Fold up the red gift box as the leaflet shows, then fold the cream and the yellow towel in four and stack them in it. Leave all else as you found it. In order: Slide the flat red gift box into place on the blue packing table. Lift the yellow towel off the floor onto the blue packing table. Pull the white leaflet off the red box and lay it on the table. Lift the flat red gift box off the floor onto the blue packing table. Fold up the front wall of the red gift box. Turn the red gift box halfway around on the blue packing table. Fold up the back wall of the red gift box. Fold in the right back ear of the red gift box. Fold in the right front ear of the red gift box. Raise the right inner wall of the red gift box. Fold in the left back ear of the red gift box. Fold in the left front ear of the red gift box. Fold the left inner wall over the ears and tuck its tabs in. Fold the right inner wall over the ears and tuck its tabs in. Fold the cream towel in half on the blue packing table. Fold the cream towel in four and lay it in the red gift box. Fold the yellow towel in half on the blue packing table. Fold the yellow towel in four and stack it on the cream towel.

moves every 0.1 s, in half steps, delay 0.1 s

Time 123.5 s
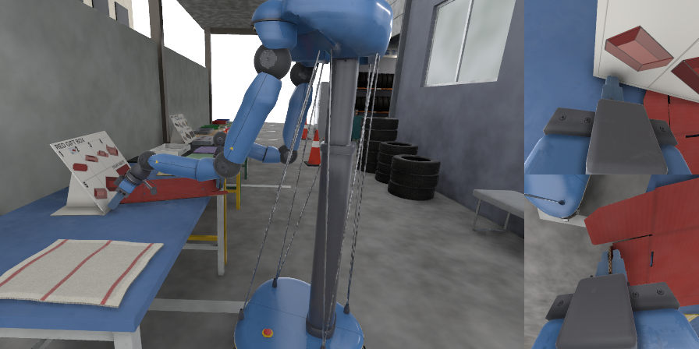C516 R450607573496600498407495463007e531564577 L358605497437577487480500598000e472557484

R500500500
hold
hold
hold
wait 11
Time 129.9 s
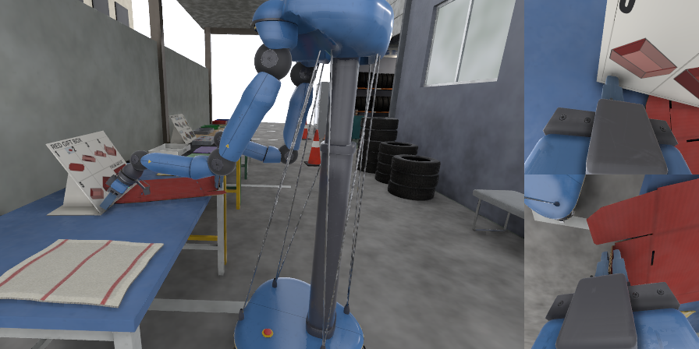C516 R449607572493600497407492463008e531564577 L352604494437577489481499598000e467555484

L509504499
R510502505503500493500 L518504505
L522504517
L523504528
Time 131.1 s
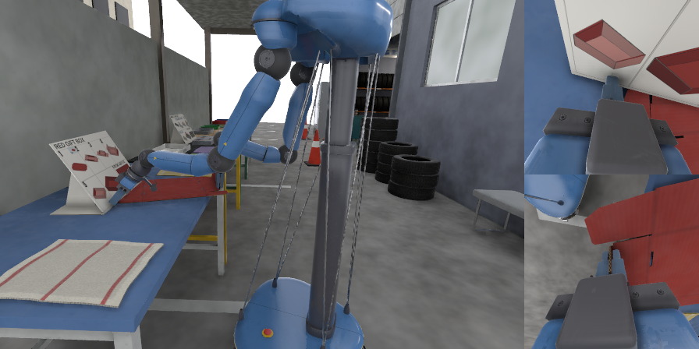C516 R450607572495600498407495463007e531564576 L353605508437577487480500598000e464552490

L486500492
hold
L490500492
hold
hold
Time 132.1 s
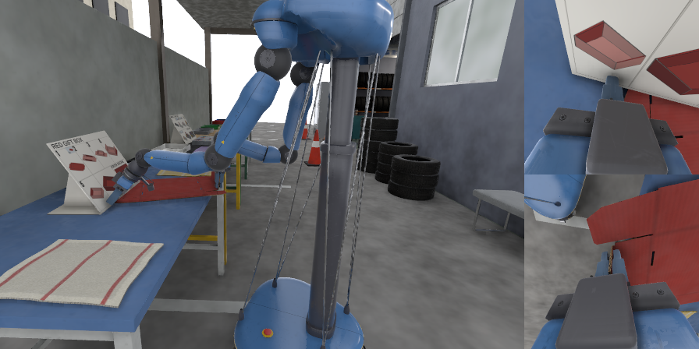C516 R449606572493600497407492464008e531564576 L351605507438577488481500598000e463551490

L484500486
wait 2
L483502487
L479502485
L478502483
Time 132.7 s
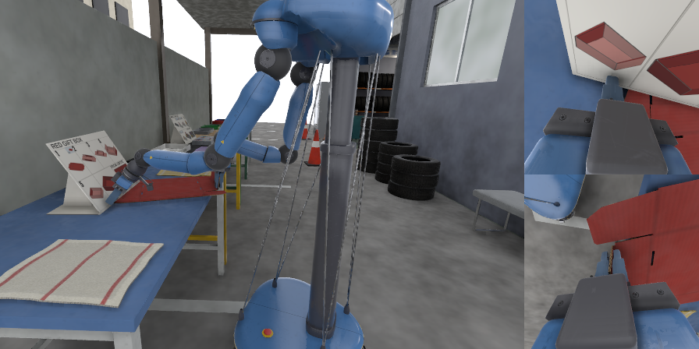C516 R448606572492600497407492464009e531564576 L350605507438577489481500598000e462551490

L475502483
L477502482
hold
hold
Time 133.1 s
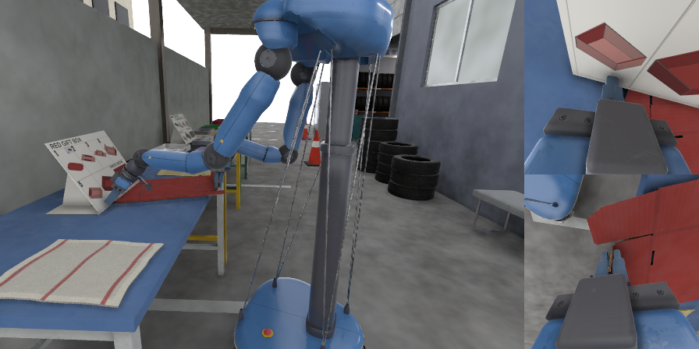C516 R448606572491600497407491464009e531564576 L349605507438578489482499598000e461551490

hold
L477502482
L474502481
L471502480
L470502479
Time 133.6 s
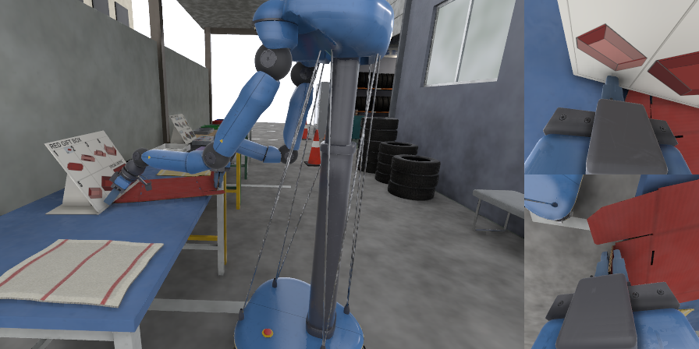C516 R448606572491600497407490464009e531564576 L349605507438578489482499598000e461550490

hold
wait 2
L473504479
L470504479
L468504475
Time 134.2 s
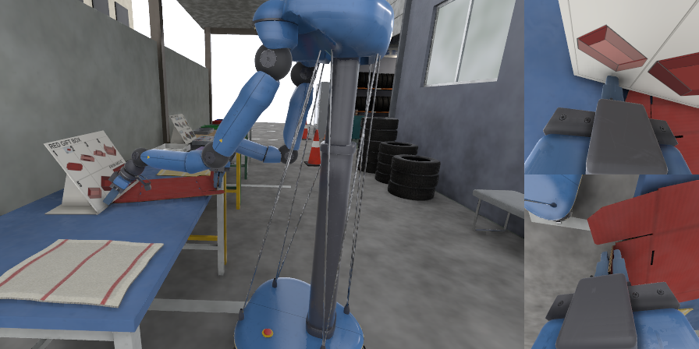C516 R447606571490599496407489464010e531564576 L348605506438578489482499598000e460550490

L468504475
L468504475
hold
hold
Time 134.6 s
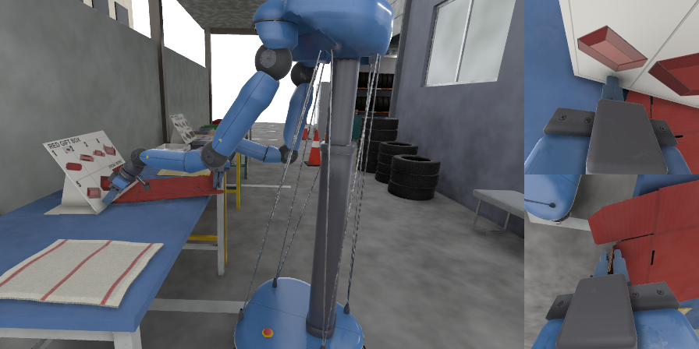C516 R447606571489599496407489464011e531564576 L347604506438578490483499598000e459549490

hold
hold
L471504476
L468504475
L464504473
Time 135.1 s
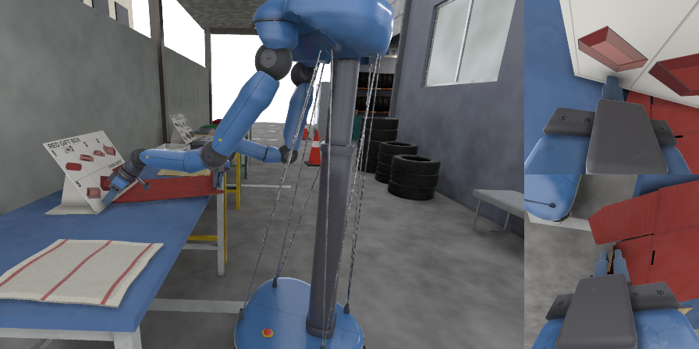C516 R447606571489599496407489464013e531564576 L347604506438578490483499598000e459549490

L464504473
R527510513506498484493
R527510513506498484492
R527510513506498484491 L470506474
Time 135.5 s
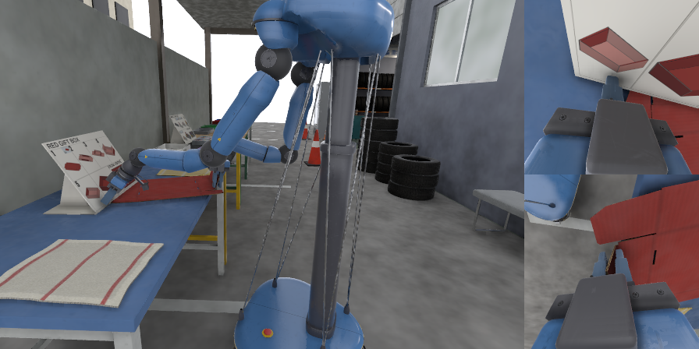C516 R447606571489599496407489464017e531564576 L346604506438578490483499599000e459549490

R527510513506498484491
hold
R526510514
hold
R526510514505498485500
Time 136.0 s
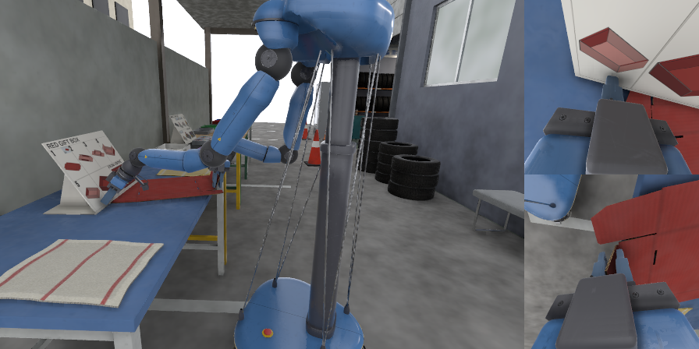C516 R447606571490599496407489464019e531564576 L346604506438578490483499599000e458549490

hold
hold
hold
hold
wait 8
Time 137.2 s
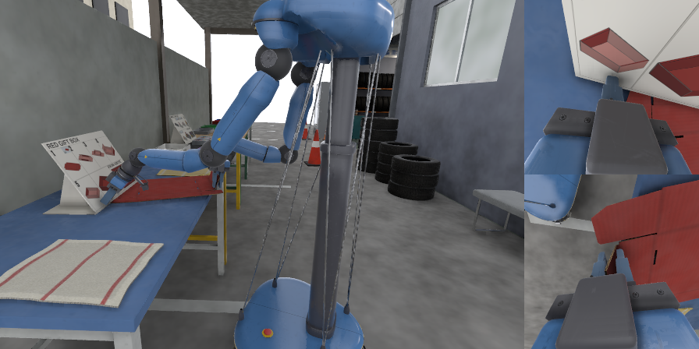C516 R447606571490599496407489465019e531564576 L346604506438578490483499598000e458549490

hold
hold
hold
hold
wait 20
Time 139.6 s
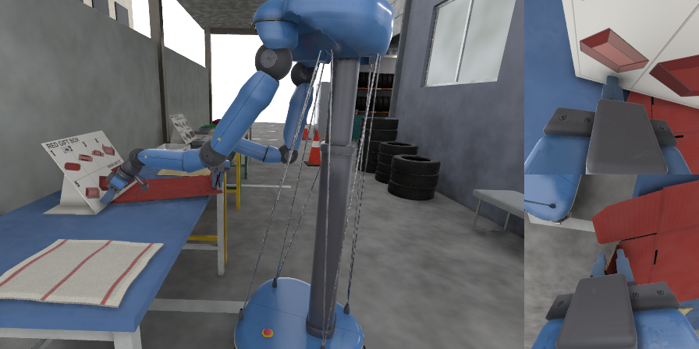C516 R447606571490599496407489465020e531564576 L346604506438578490483499598000e458549490

hold
hold
hold
hold
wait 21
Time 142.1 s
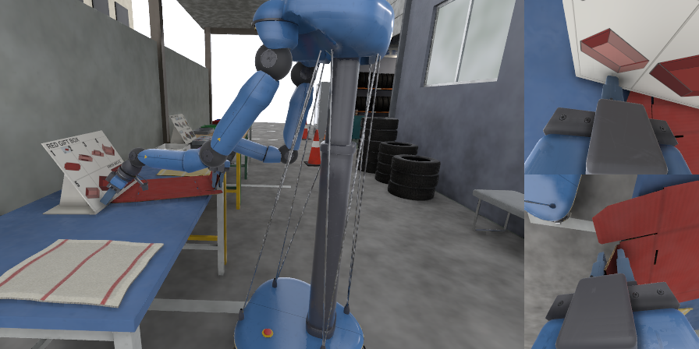C516 R447606571490599496407489465021e531564576 L346604506438578490483499598000e458549490

hold
hold
hold
hold
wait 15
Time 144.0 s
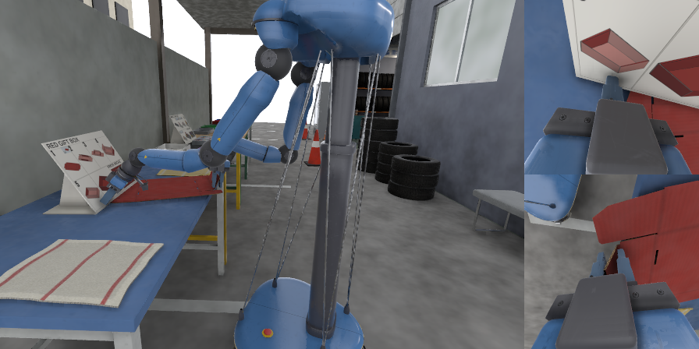C516 R447606571490599496407489465022e531564576 L346604506438578490483499598000e458549490

hold
hold
hold
hold
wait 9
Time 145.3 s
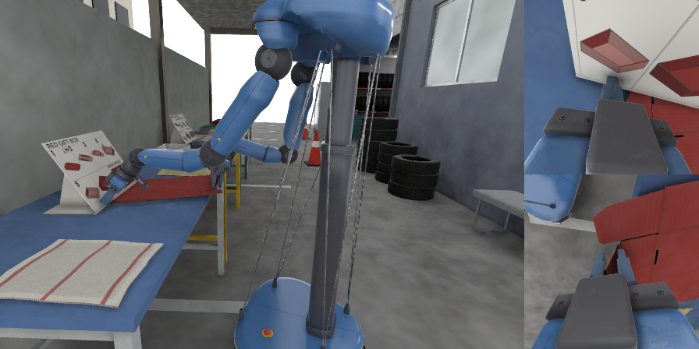C516 R447606571490599496407489465023e531564576 L346604506438578490483499598000e458549490

hold
hold
hold
hold
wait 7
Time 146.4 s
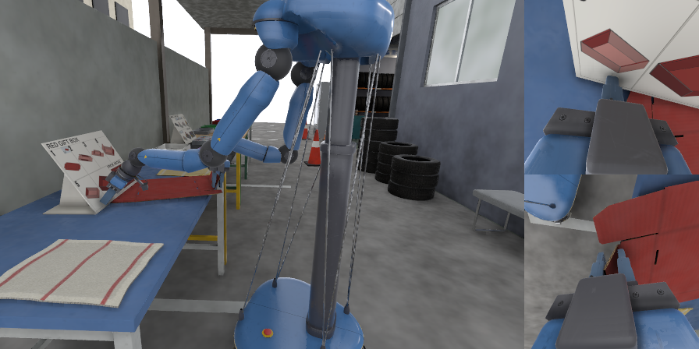C516 R447606571490599496407489465023e531564576 L346604506438577490483499598000e458549490

hold
hold
hold
hold
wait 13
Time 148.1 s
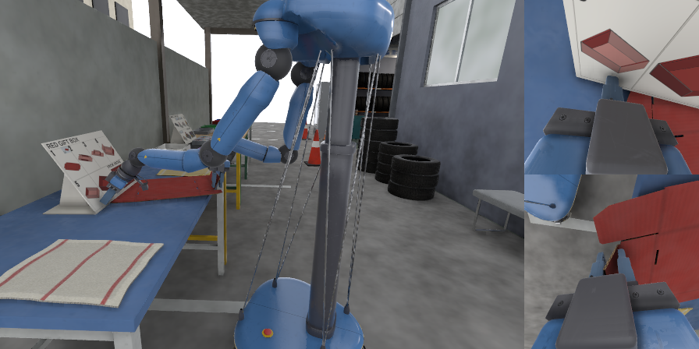C516 R447606571490599496407489465024e531564576 L346604506438577490483499598000e458549490

hold
hold
hold
hold
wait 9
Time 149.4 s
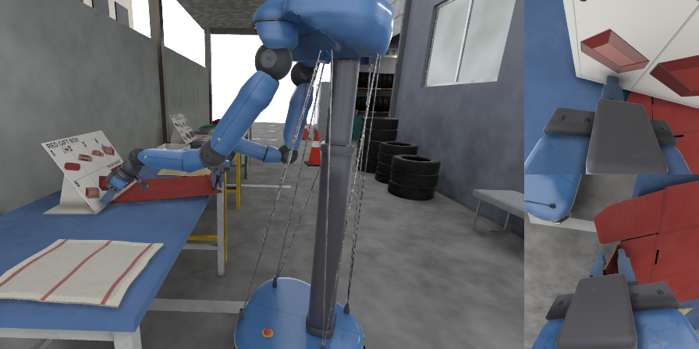C516 R447606571490599496407489465024e531564576 L346604506438577490483499598000e458549490

hold
hold
hold
hold
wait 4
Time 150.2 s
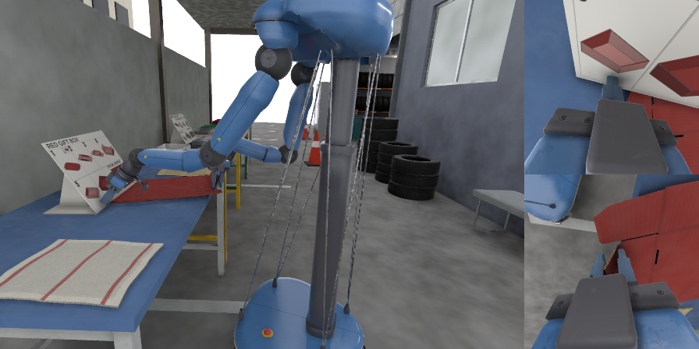C516 R447606571490599496407489465024e531564576 L346604506438577490483499598000e458549490

hold
hold
hold
hold
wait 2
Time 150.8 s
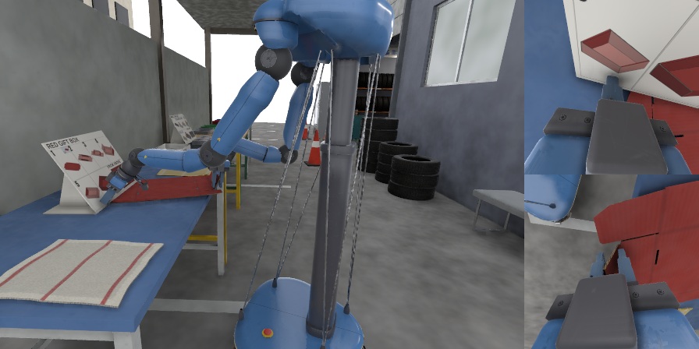C516 R447606571490599496407489465024e531564576 L346604506438577490483499598000e458549490

hold
hold
hold
hold
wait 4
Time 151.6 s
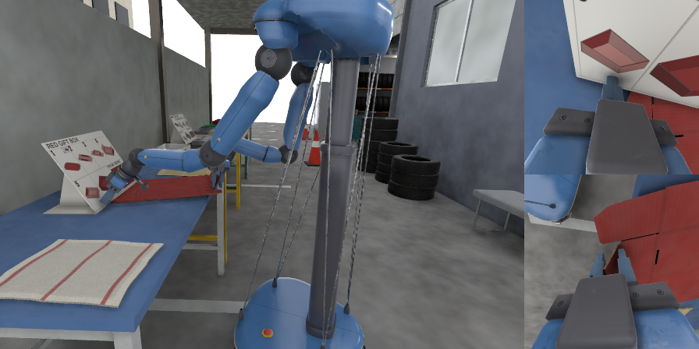C516 R447606571490599496407489465024e531564576 L346604506438577490483499598000e458549490

hold
hold
hold
hold
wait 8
